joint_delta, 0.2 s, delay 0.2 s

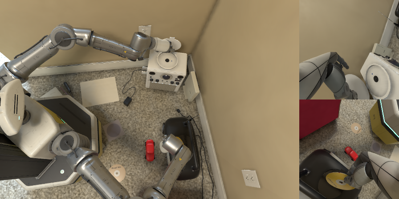R joints 97 117 -119 104 -79 62 41, 403 -614 281, 53 -41 -74, -53 53 -67, 0, tips 17 42 134, 18 54 135, 7 48 68, -11 47 60. L joints 118 9 -114 60 80 -24 28, 804 -233 458, 57 11 -82, -42 89 -17, 51, tips 11 -5 134, 16 -97 136, 7 -47 80, -11 -44 72. Torso joints 17. Camera 186 -508 1394, 31 16 -94, 60 -80 6

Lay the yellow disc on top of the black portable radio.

R463445448410614388461500t504509497i501494498m500500500r500499500 L500500500500500500500501t500500500i500500500m500500500r500500500
